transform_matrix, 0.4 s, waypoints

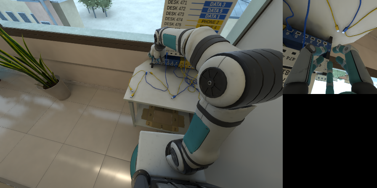R 678 144 191, 55 3 -84, 47 82 34, 38, tips 0 -27 147, 25 -8 147, 15 21 146, -16 22 147, -25 -8 147. Base. Camera 13 194 616, 58 5 -81, 9 -100 0
matrix: -0.694 0.467 0.548 0.678 0.576 0.817 0.033 0.144 -0.432 0.338 -0.836 0.191; gripper: 0.038; thumb: 0.000 -0.027 0.147; index: 0.025 -0.008 0.147; middle: 0.015 0.021 0.146; ring: -0.016 0.022 0.147; little: -0.025 -0.008 0.147
base: 0.000 0.000 0.000

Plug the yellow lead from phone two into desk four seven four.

matrix: -0.953 0.232 0.196 0.699 0.261 0.955 0.139 0.159 -0.155 0.183 -0.971 0.076; middle: 0.016 0.021 0.146; little: -0.026 -0.009 0.147
